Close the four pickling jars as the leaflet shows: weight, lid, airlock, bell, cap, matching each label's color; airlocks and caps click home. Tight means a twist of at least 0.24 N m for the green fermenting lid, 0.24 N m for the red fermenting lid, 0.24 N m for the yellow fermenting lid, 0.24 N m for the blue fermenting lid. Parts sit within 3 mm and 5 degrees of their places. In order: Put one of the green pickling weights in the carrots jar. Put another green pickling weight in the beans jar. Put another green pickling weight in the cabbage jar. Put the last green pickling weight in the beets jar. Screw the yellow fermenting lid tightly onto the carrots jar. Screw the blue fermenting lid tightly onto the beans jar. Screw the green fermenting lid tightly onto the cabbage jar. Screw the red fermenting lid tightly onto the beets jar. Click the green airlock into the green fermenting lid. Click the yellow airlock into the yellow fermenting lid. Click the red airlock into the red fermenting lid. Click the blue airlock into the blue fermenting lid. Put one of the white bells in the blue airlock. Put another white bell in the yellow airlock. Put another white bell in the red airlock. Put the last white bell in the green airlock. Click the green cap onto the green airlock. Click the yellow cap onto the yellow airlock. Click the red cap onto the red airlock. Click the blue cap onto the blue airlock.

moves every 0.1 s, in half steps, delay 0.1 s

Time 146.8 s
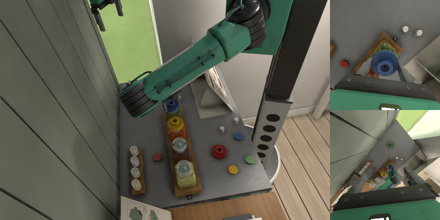C548 R431613473500600500548500587110e499554538 L479729458501600500588499548073e462626380

L503500505501550502500
L503500503501528502500
hold
hold
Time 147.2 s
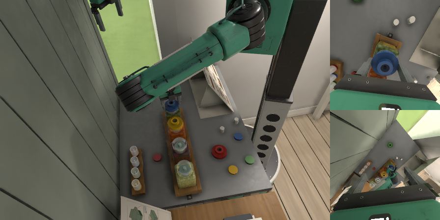C548 R431613473500600500548500587110e499554538 L479729458501600500596499528073e461624382

L502498501500500500515
hold
hold
hold
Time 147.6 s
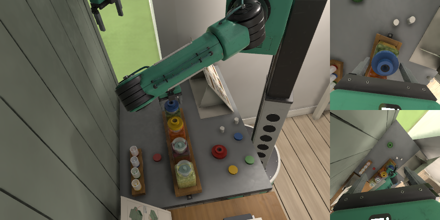C548 R431613474500600500548500587110e499554538 L479729458501600500596499528088e461624382

L502492501
L503474503501504502500
L498456507501498502500
L482448519501474502500
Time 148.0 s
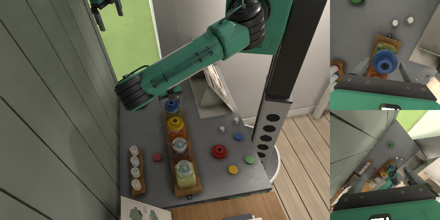C548 R431613473500600500548500587110e499554538 L479724458500600501596500528088e460621381

L463458534500450500500
L444490548500434500500
L430520557500426500500
L425538561500424500500
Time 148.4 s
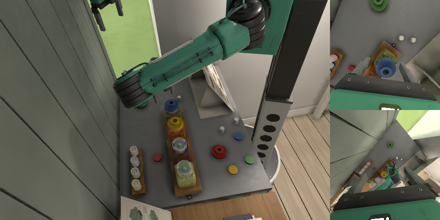C548 R431613473500600500548500587110e499554538 L467721468500600500573500568088e459623386

L427544560500424500500
L430546557500422500500
L430548557501422502500e497544567
L430550557501424502500
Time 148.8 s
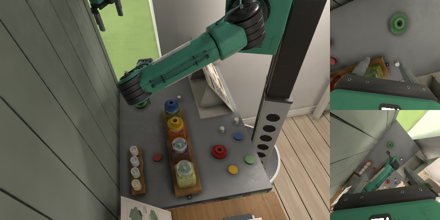C548 R431613473500600500548500587110e499554538 L450732481501600500523500597088e458633399

L430548557501424502500
L430550555501422502500
L432548555501424502500
L442542548501436502500
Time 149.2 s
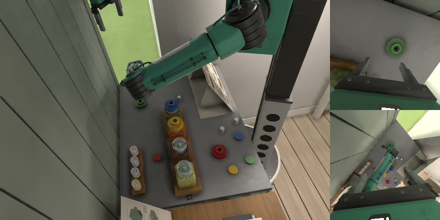C548 R431613473500600500548500587110e499554538 L435743493501600500465500594088e460644415

L456534536501448502500
L474530521501464502500e511520549
L492524508501480504500
L501512502
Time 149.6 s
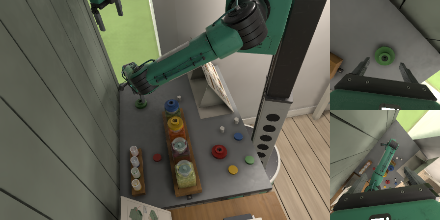C548 R431613473500600500548500587110e499554538 L428750499500600500440500580088e462648424

hold
L502498499
hold
L502502499498500501504
L503518497
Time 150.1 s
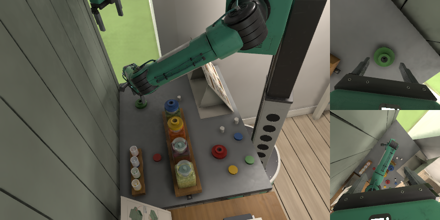C548 R431613473500600500548500587110e499554538 L428751498500600501439499580088e462649425

L505534497
L503540497500500500500
L502538501
L502530501
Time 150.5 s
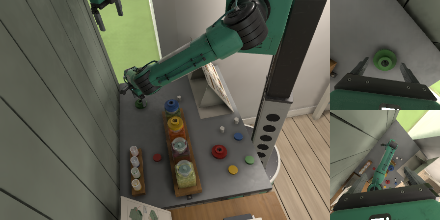C548 R431613473500600500548500587110e499554538 L428759498500600500439500580092e465654428

L502518501
L504508499
hold
hold
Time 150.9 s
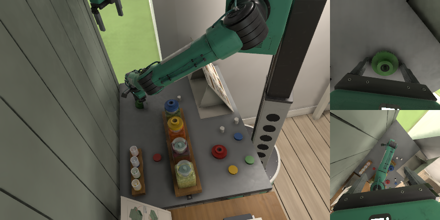C548 R431613473500600500548500587110e499554538 L428763498500600500439500580092e467656430

hold
hold
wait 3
L502496501500500500468
hold
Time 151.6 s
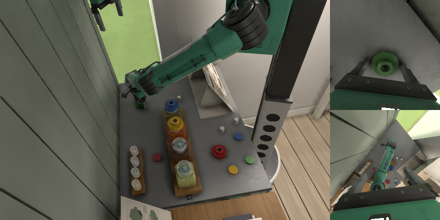C548 R431613473500600500548500587110e499554538 L428763498500600500439500580077e467655430

hold
hold
L502492499500498500500
L504472499500494500500
L505450497500484500500
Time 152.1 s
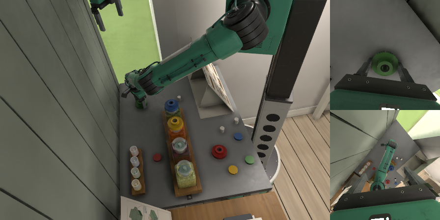C548 R431613473500600500548500587110e499554538 L428761498500600500438500579073e466654428

L509432487500464500500
L516424473500446500500e477460442
L527422454500434500500
L535428437499426498500
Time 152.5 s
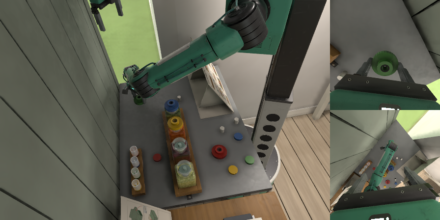C548 R431613473500600500548500587110e499554538 L430747493499600500417499556073e461646414

L541436425499424498500
L543446421499424498500
L546454416499424498500e518480402
L548460413499424498500e523480405
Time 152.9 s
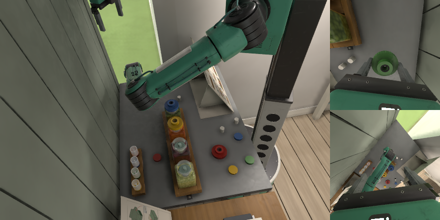C548 R431613473500600500548500587110e499554538 L439734477499600500400499502073e463641391

L547464411500424500500
L547470411500424500500
L549472409499424498500
L549474409499424498500
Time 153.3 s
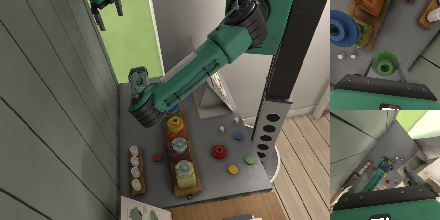C548 R431613473500600500548500587110e499554538 L448726457499600500415499447073e472638370

L549476409500424500500
L549478409500424500500e556472420
L549480409500424500500e557464423
L549480409499424498500
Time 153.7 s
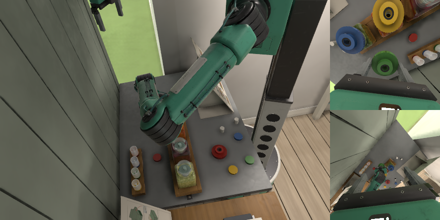C548 R431613473500600500548500587110e499554538 L458722436499600500458500409073e485631351

L549480409499424498500
L549480409500426500500
L549482409500426500500
L549482409500424500500
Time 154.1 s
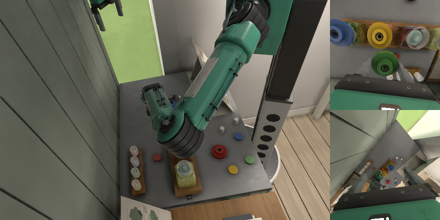C548 R431613473500600500548500587110e499554538 L468718416500600500515500401073e501621336

L548482407500424500500
L548482405500424500500
L547484403500426500500
L550486405500426500500
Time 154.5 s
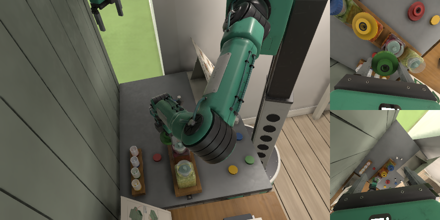C548 R431613473500600500548500587110e499554538 L478714395500600500567500425073e517605326

L549486403500424500500
L548490407500428500500
L541498419500438500500e550454493
L531508436498450501500
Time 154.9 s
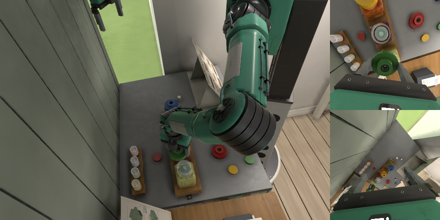C548 R431613473500600500548500587110e499554538 L489713374500600500596500472073e530590323

L517518463498464501500
L509522485500480500500
L503514497500492500500
hold
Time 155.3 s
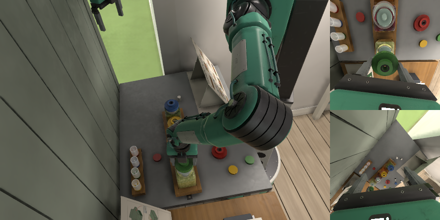C548 R431613473500600500548500587110e499555538 L491717367500600500600500495073e531590323

hold
hold
hold
L501510512
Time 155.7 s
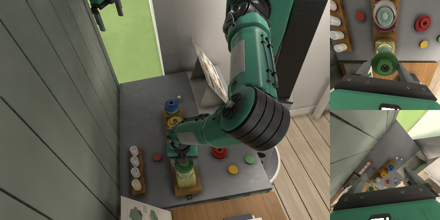C548 R431613473500600500548500587110e499554538 L491717367500600500600500495073e531590323

L499526521
L500534515
L502532506
L503526503
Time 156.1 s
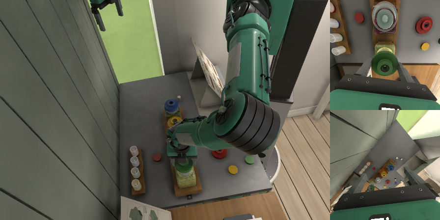C548 R431613473500600500548500587110e499554538 L491723370500600500600500495073e526595323

L504520501
L504514501
L502508501
hold
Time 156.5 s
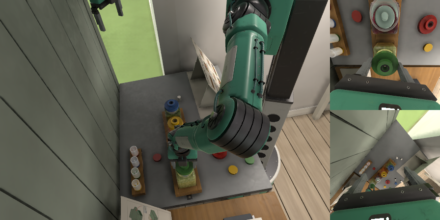C548 R431613473500600500548500587110e499554538 L491727370500600500600500495073e524598324

hold
hold
hold
L502498501501520502500
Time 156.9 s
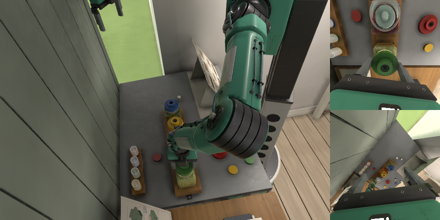C548 R431613473500600500548500587110e499554538 L491727370501600500600499495073e524598324

L502500501501558502500
L502502501499584502500
L502502501499592502500
L502500501501594502500
